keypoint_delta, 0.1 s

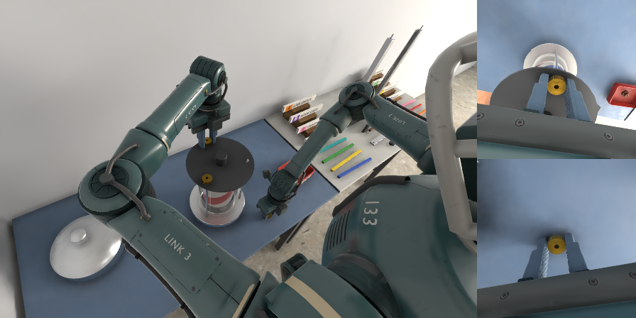R 191 751 374, -1 100 1, 83 0 55, 25. L -34 487 457, 0 100 1, 79 0 61, 24. Base. Camera 766, 9 77 63, 99 -11 0

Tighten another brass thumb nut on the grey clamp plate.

R500500500505500503495500496 L500500499501500486498500514 B500500500
